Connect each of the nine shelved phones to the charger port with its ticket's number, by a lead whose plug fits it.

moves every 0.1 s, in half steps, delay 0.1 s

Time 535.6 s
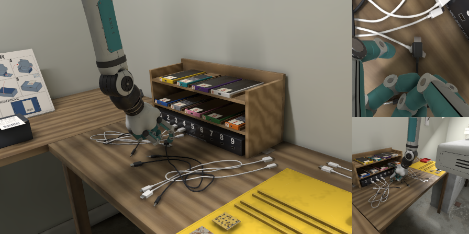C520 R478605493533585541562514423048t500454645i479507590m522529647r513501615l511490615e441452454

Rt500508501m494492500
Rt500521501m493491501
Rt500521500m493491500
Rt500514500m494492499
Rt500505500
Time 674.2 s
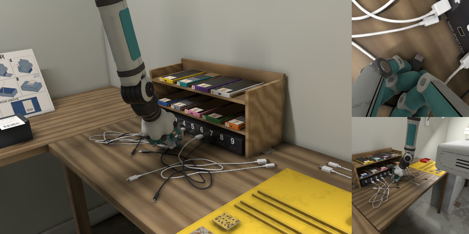C520 R488611499528584546572513432014t500488645i479507591m510514649r516500616l511490617e447461454

R511498513500502500500t500506497
Rt500507496
R502500501t500508496
Rt500508496
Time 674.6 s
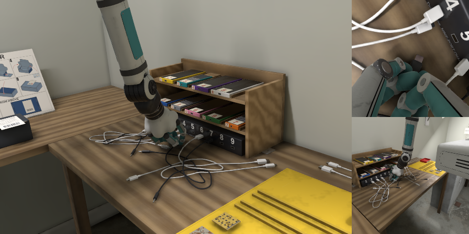C520 R490611501529585545571513431013t500490644i479507591m510515649r516500616l511490617e447461455

Rt500508496
Rt500496501m501502500
Rm502502500
hold
R500498500t500496501m502502500
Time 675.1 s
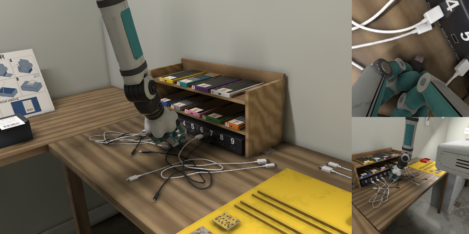C520 R490611501529585545571513431015t500489645i479507591m512516649r516500616l511490617e447461455

Rt500496501
Rt500496501m501502500
R499498497t500496501m501502500
Rt500496501m501502500
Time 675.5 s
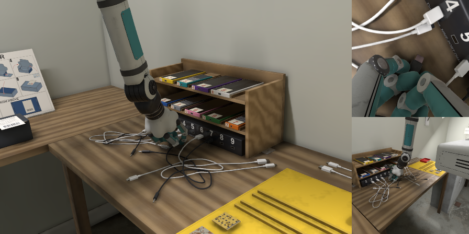C520 R490611501529585545571513431020t500483646i479507591m513518649r516500616l511490617e447461455

Rt500496501
Rt500496500m501502500
Rt500496500m502502500
Rt500496500
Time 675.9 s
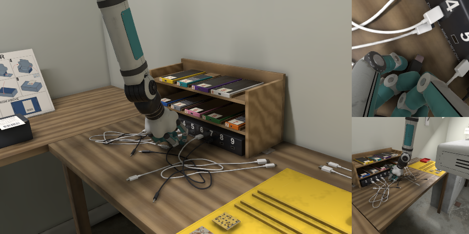C520 R490611501529585545571513431025t500479646i479507591m515520649r516500616l511490617e447461455

Rt500496500m501502500
R499496497t500496499m499499497r497486485l506513486
R496478491r497485483l506514484
R490458481m499499498l506514484
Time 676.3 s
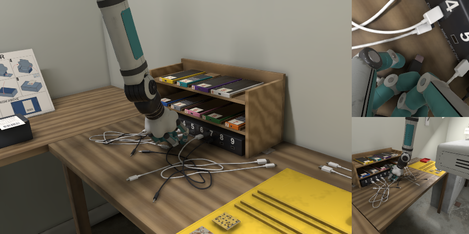C520 R490611501529585545571513431028t500474646i479507591m515520647r515500615l511490616e447461455

R483448465l506514483
R477450455r497485483
R484468466
hold
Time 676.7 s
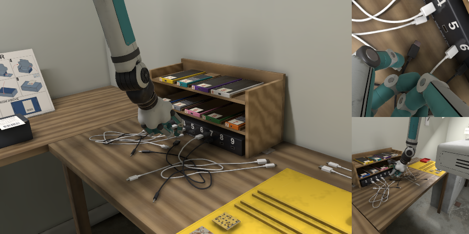C520 R486601494529584545571512431028t500473646i479507591m514520646r515500615l511490616e444451450

hold
R500498500
hold
hold
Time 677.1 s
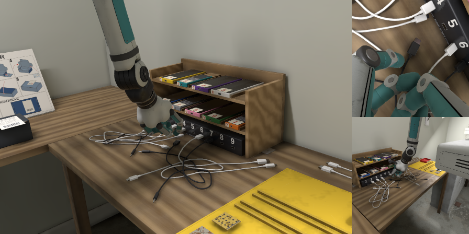C520 R486600494529585545571513431028t500473646i479507591m514520646r515500615l511490616e443450449

R499496497e497500498
Re493502496
Re490504494
Re488504493
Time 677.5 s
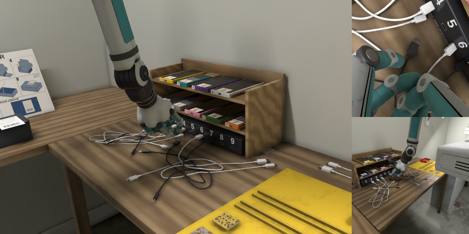C520 R486600494529585545571512431028t500473646i479507591m514520646r515500615l511490616e442450448

Re484506491
Re483506490
Re482508488
Re480508487
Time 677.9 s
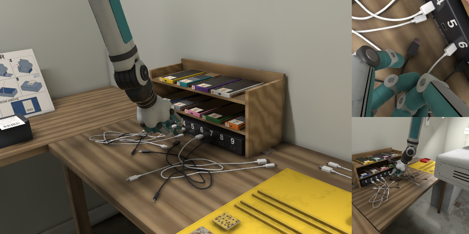C520 R486600494529585545571512431028t500473646i479507591m514520646r515500615l511490616e440451446

Re478510486
Re477510485
Re477512485
Re478512486
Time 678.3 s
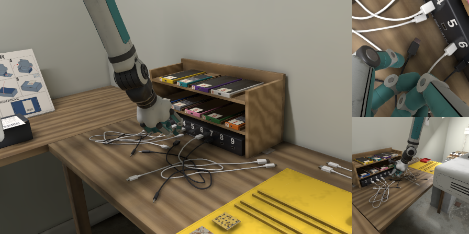C520 R486600494529585545571512431028t500473646i479507591m514520646r515500615l511490616e435453443

Re480512487
Re482512488
Re483512490
R499500497e486510492
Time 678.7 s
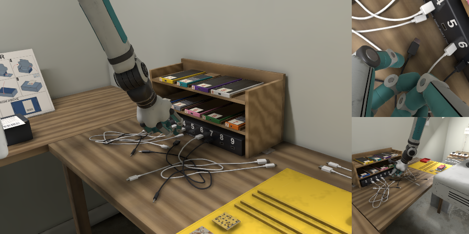C520 R486600494529585545571513431028t500473646i479507591m514520646r515500615l511490616e430456440

Re491508495
hold
hold
hold
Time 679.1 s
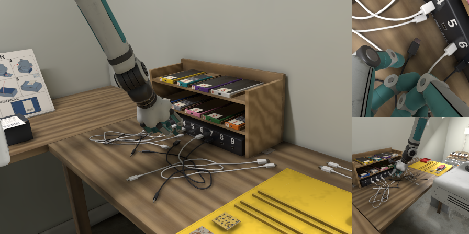C520 R486600493529585545571512431028t500473646i479507591m514520646r515500615l511490616e428457438

hold
hold
R494498494501500503500
R489498491500500504500
R488496489500500509500
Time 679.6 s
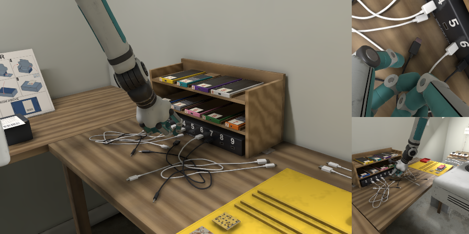C520 R485600493528585545571514431028t500473646i479507591m514520646r515500615l511490616e428457438

R488496489499498511500
R484494484497498510500
R478492481494498510500
R477490480492498510500
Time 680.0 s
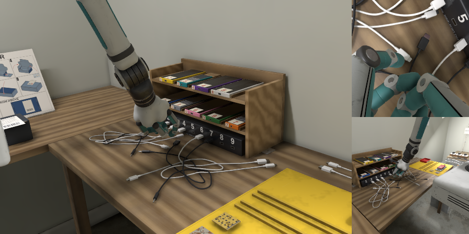C520 R482599491521588544571517431028t500473646i479507591m514520646r515500615l511490616e427456437

R477492480492500510500
R476492482491498509500
R477490483490498506500
R477492483490498506500
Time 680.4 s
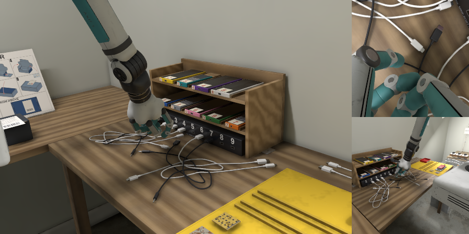C520 R477597487515591538570517431028t500473646i479507591m514520646r515500615l511490616e424453435

R477492480488498505500
R479494484486498504500
R485494489487498502500
R489494491491498500500
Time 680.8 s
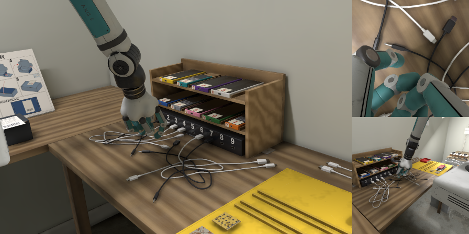C520 R472596483511595529571513431028t500473646i479507591m514520646r515500615l511490616e421451434

R490496490494498499500
R493496492496498500500
hold
hold
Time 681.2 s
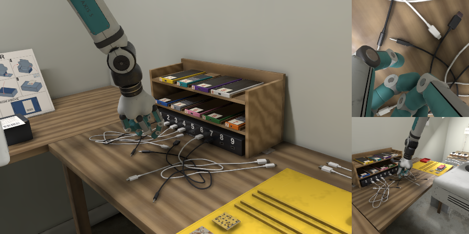C520 R471595482512596525572509431028t500473646i479507591m514520646r515500615l511490616e419450434

hold
Rt500515490i534489549m492488486r484507515l469501528
Rt500513488i596469560m494491487r482512517l404478531
Rt500506489i630458532m498497489r483513513l385471514
Rt500497494i613466500m503502494r486511506l403474488
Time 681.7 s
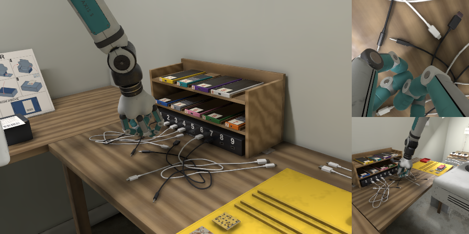C520 R471595482511596525572510431012t500484637i522491648m509515638r505507626l461483652e419450434

Rt500491498m504504496r488514506
Rt500489499i520494487m505507498r489512503
Rt500489501i508498493m506508500r489508501l493499494
Rt500492501l497499497
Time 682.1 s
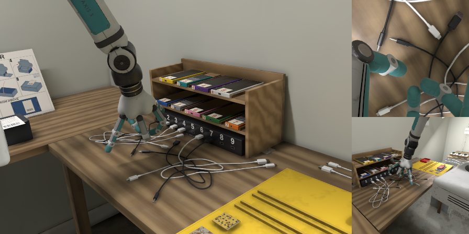C520 R471595482511596525572510431032t500476633i610464632m514519633r489521633l389464631e419450434

hold
Rt500499499
Rr498501500
hold
Rr499500500l498499498
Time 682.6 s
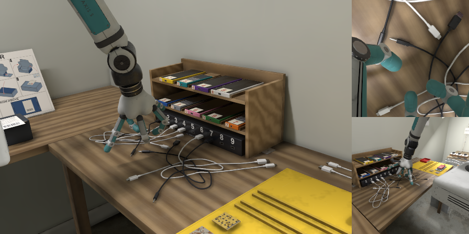C520 R471595482511596525572510431044t500470633i612463629m517524633r482524633l389464631e419450434

hold
Ri498500501r504494503l495498495
Ri488504510l505502504
Ri480507514r503496504l518506514
Ri479507513r500501505l519506515
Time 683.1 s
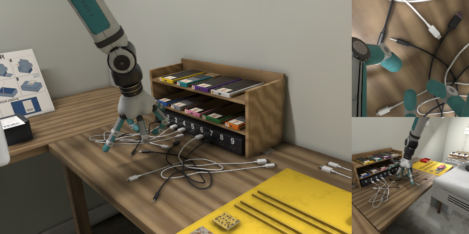C520 R471595482511596525572510431041t500470633i609464631m517524633r485521635l387463629e419450434

Ri478507511r498503505l521507513
Ri477507509r497504505l522507511
Ri477508507r497504505l523507510
Ri476508505r497505505l524508507
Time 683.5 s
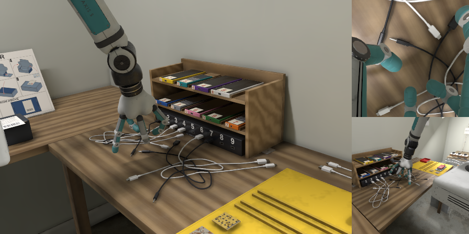C520 R471596482511596525572510431043t500470633i579474648m517524633r483523642l415472648e419450434

Ri476508503r497504504l524508505
Ri476508501l520507503
Ri476508499l517506501
Ri477507497l513504499
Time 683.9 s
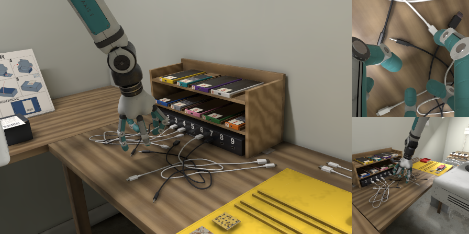C520 R471596482511596525572510431046t500471633i554483652m517524633r480528646l439480654e419450434

Ri477507495l510503499
Ri478507493l509503498
Ri479507491l508503497
Ri480507490l507502497
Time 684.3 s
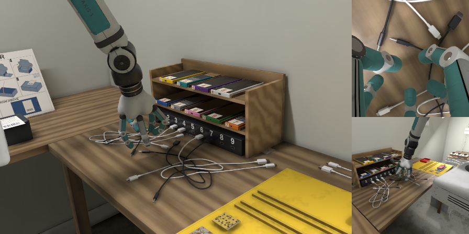C520 R471595482511596525572510431047t500470633i523492646m517524633r480528647l455485653e419450434

Ri481506488l507502497
Ri482506487l507502496
Ri483505485l506502496
Ri485505484
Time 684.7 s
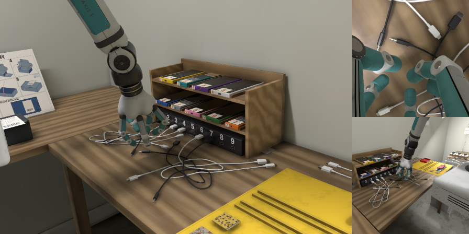C520 R471595482511596525572510431047t500470633i503499634m517524633r480528647l463488649e419450434

Ri486504483
Ri488504482
Ri490503482
Ri494502485
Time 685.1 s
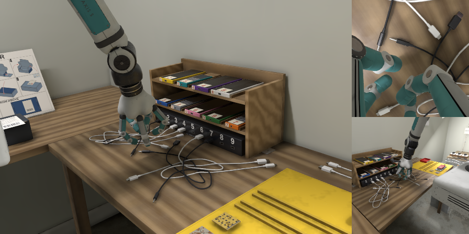C520 R471595482511596525572510431047t500470633i485505614m517524633r480528647l467489646e419450434

Ri497501488
Ri499500490
Ri500500493
hold
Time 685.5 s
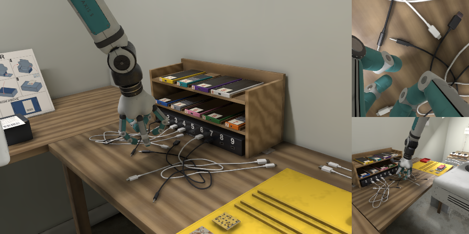C520 R471595482511596525572510431047t500470633i480506598m517524633r480528647l467489646e419450434

hold
Ri500500499
hold
Rr506492500l510503500
Rr506492502l510503502
Rr513483491l520506491
Rr512483490l520507490
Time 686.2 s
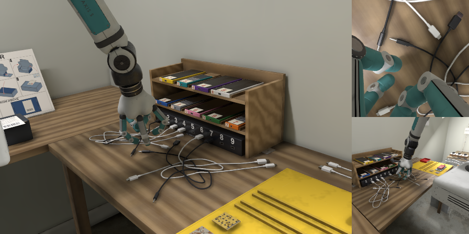C520 R471596482511596525572510431043t500470633i480506594m517524633r483523647l473491647e419450434

Rr512483489l520506489
Rr511485487l518506487
Rr510485486l517506486
Rr508485485l515508485
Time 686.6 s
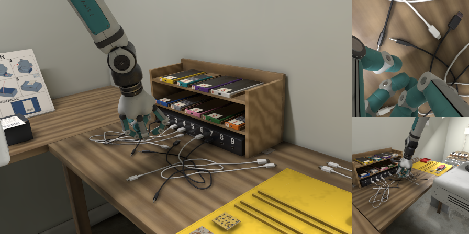C520 R471596482511596525572510431028t500470633i480506594m517524633r500506635l497495635e419450434

Rr506484484l514509484
Rr504484484l512510484
Rr502484484l511511484
Rr501484484l510513483
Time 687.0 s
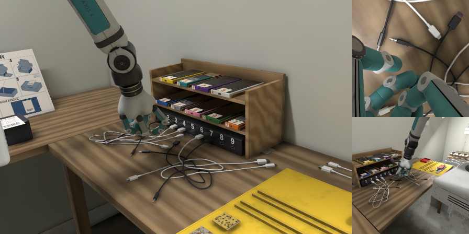C520 R471595482511596525572510431030t500470633i480506594m517524633r509502627l506493627e419450434

Rr500484483l510513483
R501500498r500484483l509514483
R512506507503500499500r499484483l509514483
R524512518507500499500r499484483l508514483
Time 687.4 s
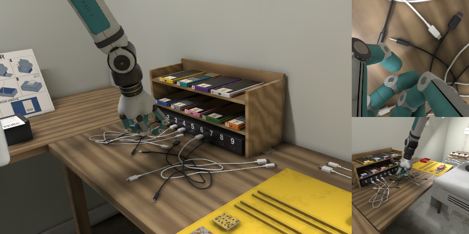C520 R471596482511596525572510431032t500470633i480506594m517524633r512501622l509492622e419450434

R541518530513500498500r498484483l508514483
R554522539515500497500r498484483l508514483
R557526541518502496500l507514483
R555526542518502496500r497484483
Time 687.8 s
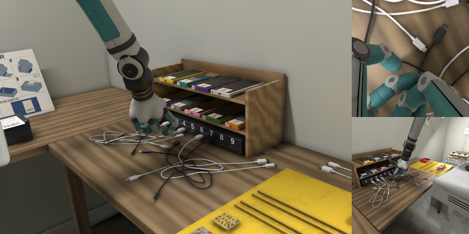C520 R481601490513593534572515432033t500470633i480506593m517524633r514501619l511491619e429458439

R545520534515500497500l507514483
R533512523511500497500r497484483
R517504510
Rl507514483
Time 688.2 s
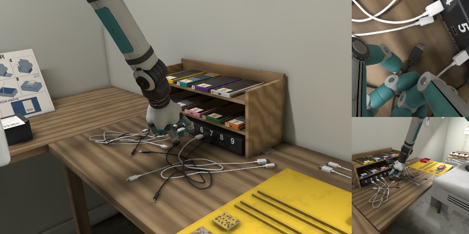C520 R489605497514589542572520433033t500470633i480506593m517524633r514501618l511491617e434463441

hold
hold
Rr498487488l505512488
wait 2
Rm496494502
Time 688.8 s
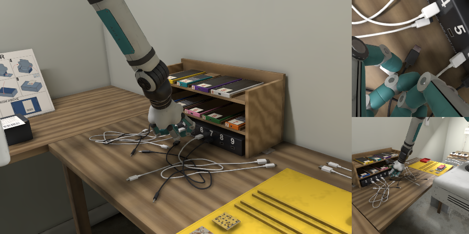C520 R490605498515589543572520433033t500470633i480506592m517524633r514501617l511491617e434463441

hold
Rm492489492
Rm492489492
Rm492490491
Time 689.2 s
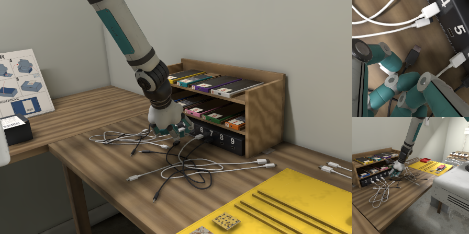C520 R490605498515589543572520433028t500470633i480506592m513518633r514501617l511491617e434463441

Rm493490491
Rm493490490l505512488
Rm492491490r497488488l505512488
Rm492491490r497488488l505512488
Rm492491490r497488488l505512488
Rm492491490r497488488
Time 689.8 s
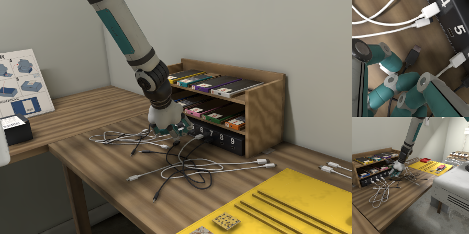C520 R490605498515589543572520433023t500470633i479506591m510511630r514500616l511490616e434463441

Rr497488488l505512488
Rm496496496r499495495l502505495
R501508503
R502520508
R505530512502498501500
R506534515m496496496
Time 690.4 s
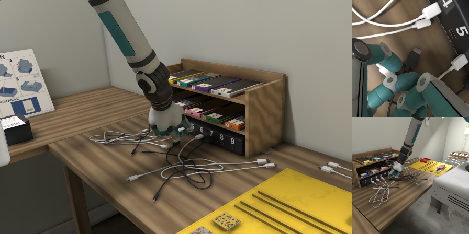C520 R490608499515589543572520434023t500470633i479506591m510511630r514500616l511490615e437467443

R504530509
R502520505
R502510501
R500504500
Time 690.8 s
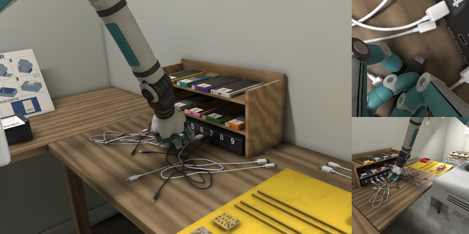C520 R491614502514589543572521434023t500470633i479506591m510511631r514500616l511490615e439471445

R499502497
hold
hold
hold
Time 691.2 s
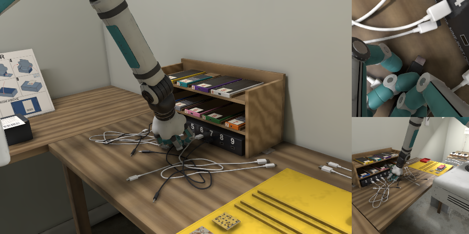C520 R491615502514589544572521434023t500470633i479506591m510511631r514500616l511490615e439471446

Rt500504503
Rt500503504
Rt500503504
R499498497t500505502
Rt500508498
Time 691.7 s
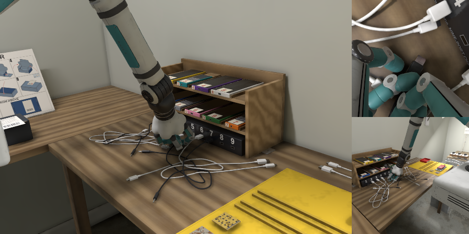C520 R491614502514589544572521434020t500474637i479506591m509511631r514500616l511490615e439471445

Rt500509497
Rt500510496
Rt500507497
Rt500506497
